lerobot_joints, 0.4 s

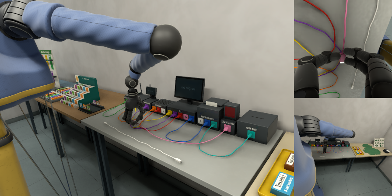R joints 53 70 -84 124 -67 -25 -31, 492 -377 53, 5 8 -100, -98 21 -3, 8, tips 0 -18 158, 15 10 160, -15 15 160. Torso joints 884. Base. Camera -368 -1119 570, 77 56 -31, 57 -82 -9
{"j1.pos": 53.2, "j2.pos": 69.9, "j3.pos": -83.6, "j4.pos": 124.3, "j5.pos": -66.5, "j6.pos": -25.3, "j7.pos": -31.1, "grip.pos": 5, "thumb_x.pos": 0.0, "thumb_y.pos": -17.6, "thumb_z.pos": 158.4, "index_x.pos": 15.2, "index_y.pos": 9.9, "index_z.pos": 160.4, "middle_x.pos": -15.2, "middle_y.pos": 15.0, "middle_z.pos": 160.1, "t1.pos": 884.1, "forward.pos": 0.0, "left.pos": 0.0, "turn_left.pos": 0.0}

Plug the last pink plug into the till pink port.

{"j1.pos": 53.1, "j2.pos": 74.6, "j3.pos": -80.4, "j4.pos": 120.3, "j5.pos": -66.0, "j6.pos": -21.9, "j7.pos": -11.4, "grip.pos": 0, "thumb_x.pos": 0.0, "thumb_y.pos": -9.6, "thumb_z.pos": 154.4, "index_x.pos": 15.2, "index_y.pos": 2.8, "index_z.pos": 156.5, "middle_x.pos": -15.2, "middle_y.pos": 7.9, "middle_z.pos": 157.1, "t1.pos": 883.9, "forward.pos": 0.0, "left.pos": 0.0, "turn_left.pos": 0.0}
